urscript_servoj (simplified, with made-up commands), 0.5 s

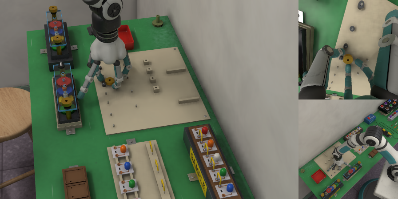R joints -7 38 109 0 33 60, 557 60 16, 0 0 -100, 60 -80 0, 39, tips 0 -28 147, 112 -37 129, 16 22 147, -16 22 146, -113 -37 129. Torso joints 668. Base. Camera 64 -922 904, 41 63 -66, 85 -53 1
servoj([-0.1176, 0.6574, 1.9078, 0.0016, 0.5771, 1.0459])
rq_move(192)
set_thumb([0.000, -0.028, 0.147])
set_index([0.112, -0.037, 0.129])
set_middle([0.016, 0.022, 0.147])
set_ring([-0.016, 0.022, 0.146])
set_little([-0.113, -0.037, 0.129])
set_torso([0.668])
set_base([0.000, 0.000, 0.0000])

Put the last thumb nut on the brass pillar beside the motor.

servoj([-0.1171, 0.6589, 1.9079, 0.0017, 0.5748, 1.0452])
rq_move(215)
set_thumb([0.000, -0.020, 0.147])
set_index([0.113, -0.037, 0.130])
set_middle([0.012, 0.016, 0.147])
set_ring([-0.012, 0.017, 0.147])
